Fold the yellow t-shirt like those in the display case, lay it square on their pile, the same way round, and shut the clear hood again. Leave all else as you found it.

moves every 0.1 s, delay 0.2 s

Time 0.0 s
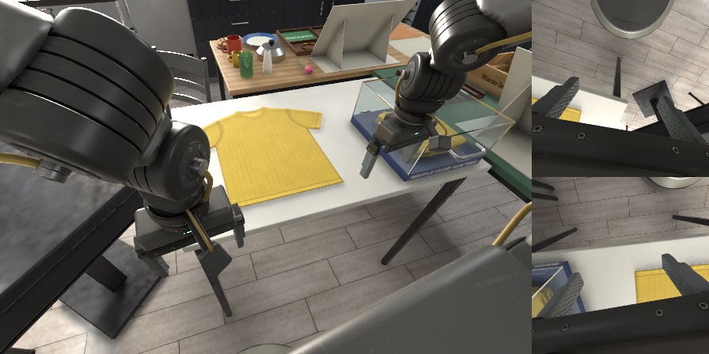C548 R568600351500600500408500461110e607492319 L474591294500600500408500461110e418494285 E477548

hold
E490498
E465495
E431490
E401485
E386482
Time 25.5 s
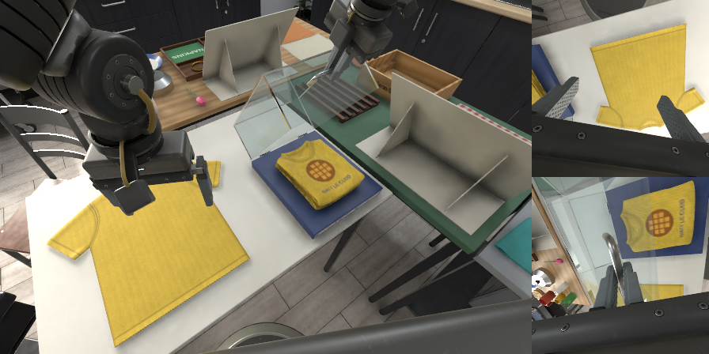C552 R533566377481594527553533422010e596498321 L461580302500600500401500486110e403488296 E492552

R485494525504500502500
R485494525504501502500
R485495525504501503500
R484496525504500503500
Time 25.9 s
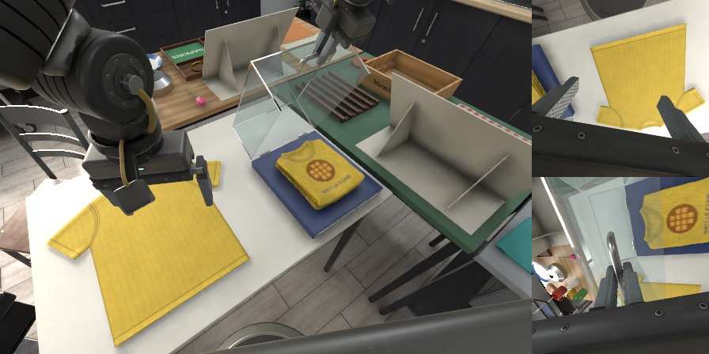C552 R526562386478592532552539424010e589498323 L461580302500600500401500486110e403488296 E492552

R485497525505500503500
R485498525505500503500
R485499524504500502500
R486500522503500502500
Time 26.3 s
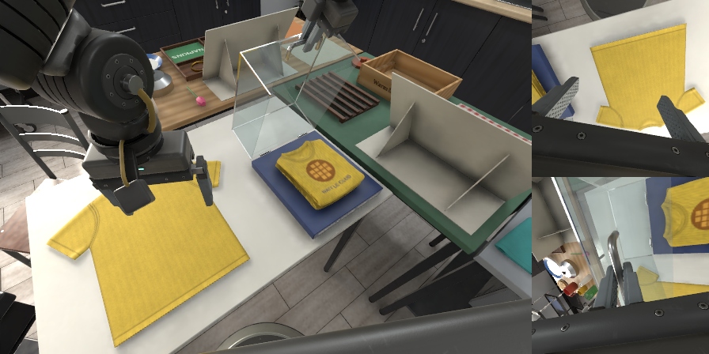C552 R520560396474589537550545426010e582499326 L461580302500600500401500486110e403488296 E492552

R488500519503500502500
R491501515503500502500
R494501510
R497501505
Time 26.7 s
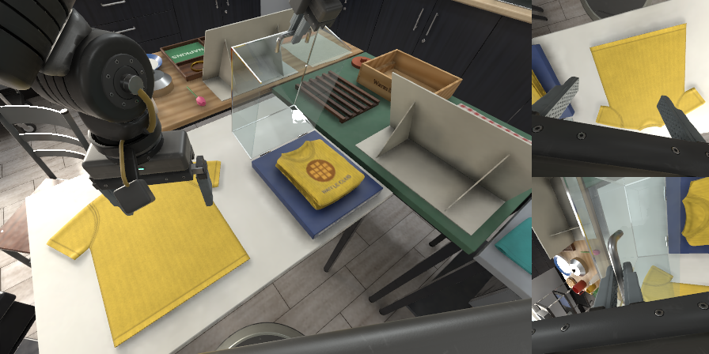C552 R514560404472587541548549428010e575501328 L461580302500600500401500486110e403488296 E492552

hold
R500501501
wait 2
R500501502501500500500
R498501504
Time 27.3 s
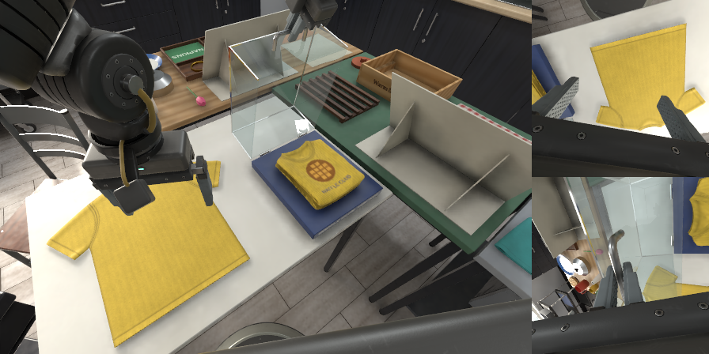C552 R513560406471586542548550428010e573502329 L461580302500600500401500486110e403488296 E492552

R498501505
R497501506501500501500
R497501506
R497501505
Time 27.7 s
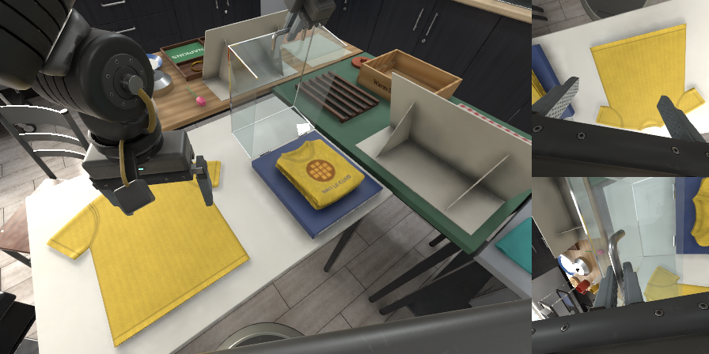C552 R512560408471586542548551428010e572503330 L461580302500600500401500486110e403488296 E492552

R497501505501500500500
R497501506
R497501506501500501500
R497501506
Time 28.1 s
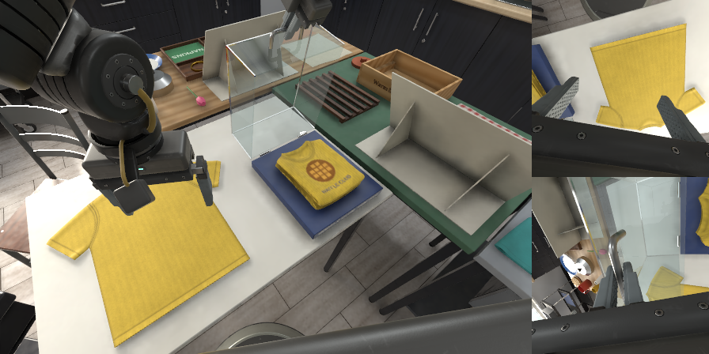C552 R510560410471585543547552429010e570503330 L461580302500600500401500486110e403488296 E492552

R497501506501500501500
R497502506
R497502506502500501500
R497502505
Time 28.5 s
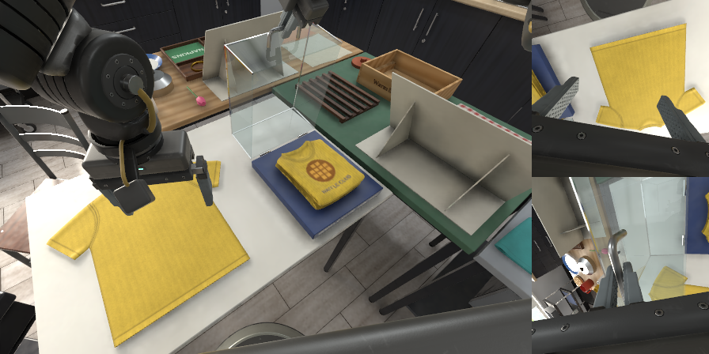C552 R509560412470585544547553429010e568504331 L461580302500600500401500486110e403488296 E492552

R497502505
R497502506
R497502506501500500500
R497502506
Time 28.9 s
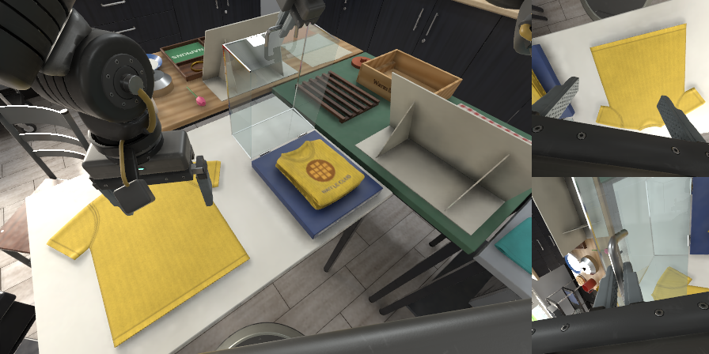C552 R508560414469584545546555430010e566505332 L461580302500600500401500486110e403488296 E492552

R497502506501499501500
R497502505501499501500
R497502505
R497502506501500500500
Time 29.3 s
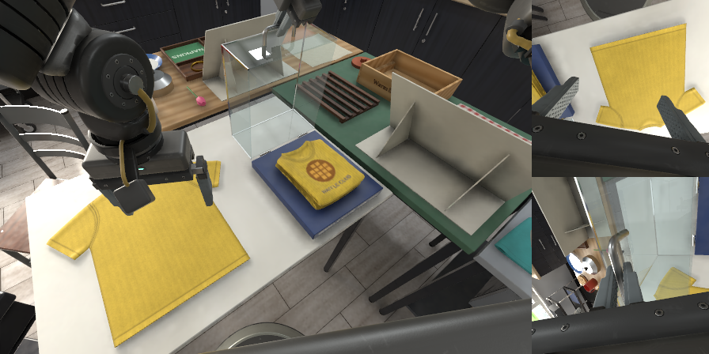C552 R506561416468583546546556431010e564507332 L461580302500600500401500486110e403488296 E492552

R497502506
R497502505501500501500
R497502505
R497502505501499501500
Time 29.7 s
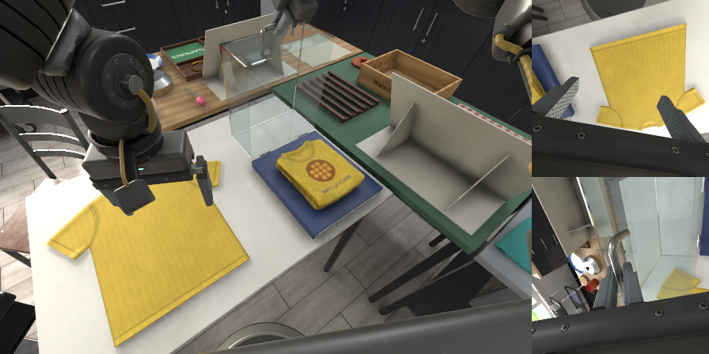C552 R505561418468582547546557431010e561508333 L461580302500600500401500486110e403488296 E492552

R497502505
R497502505501500500500
R497502506501500500500
R497502506501500501500
